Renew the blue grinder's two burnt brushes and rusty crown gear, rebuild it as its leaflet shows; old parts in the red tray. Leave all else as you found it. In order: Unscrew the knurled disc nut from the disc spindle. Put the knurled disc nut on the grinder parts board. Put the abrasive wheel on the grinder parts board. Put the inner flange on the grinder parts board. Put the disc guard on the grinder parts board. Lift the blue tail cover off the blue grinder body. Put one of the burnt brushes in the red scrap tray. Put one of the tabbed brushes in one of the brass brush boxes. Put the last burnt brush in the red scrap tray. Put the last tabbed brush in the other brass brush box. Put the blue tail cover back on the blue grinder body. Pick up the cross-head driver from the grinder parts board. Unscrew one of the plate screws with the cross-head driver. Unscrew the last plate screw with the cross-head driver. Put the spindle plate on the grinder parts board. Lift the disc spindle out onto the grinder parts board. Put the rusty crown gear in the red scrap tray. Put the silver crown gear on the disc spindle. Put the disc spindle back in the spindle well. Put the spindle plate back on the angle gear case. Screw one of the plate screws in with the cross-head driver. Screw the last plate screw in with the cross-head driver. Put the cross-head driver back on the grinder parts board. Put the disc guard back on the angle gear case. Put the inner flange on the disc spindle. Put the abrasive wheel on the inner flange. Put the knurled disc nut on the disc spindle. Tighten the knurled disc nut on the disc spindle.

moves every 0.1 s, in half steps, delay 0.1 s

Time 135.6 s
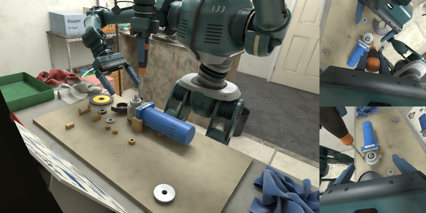C528 R474575423559565453438499421110e427532523 L487549425502600500507500600029e550482387

L500506500500392502500
L500504500500394502500e506468523
L498504498500394500500
L498506498500392500500
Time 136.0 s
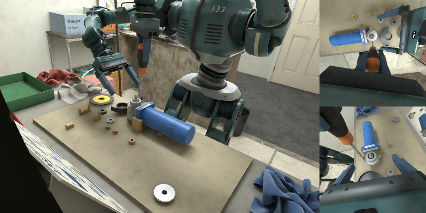C528 R474575423559565453438499421110e427532523 L487549425501600501433500574029e551475391

L500506500500392502500
L502506500500394502500
L500506500500394502500e504464538
L500506500500392500500
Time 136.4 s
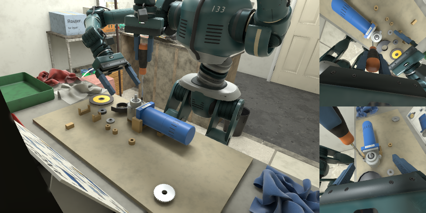C528 R474575423559565453438499421110e427532523 L487549424500600501400500504029e552468398

L500506502498392500500
L500506502498400500500
L500506500500438500500
hold
